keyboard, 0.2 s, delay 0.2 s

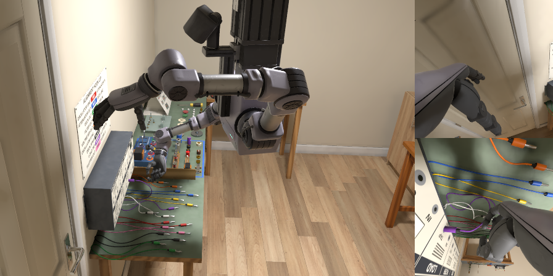R -257 1154 1745, -42 5 -91, 27 96 -7, 6, tips 15 31 108, 22 62 109, 5 43 74, -11 40 66, -27 37 59. L -212 483 986, -17 98 14, 98 16 8, 96, tips 15 12 123, 26 -105 124, 5 -106 125, -16 -106 122, -40 -102 103. Base. Camera 2103, 2 47 88, 100 -4 0

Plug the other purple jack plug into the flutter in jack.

R> d17 f1 s2 i4 q14 j12
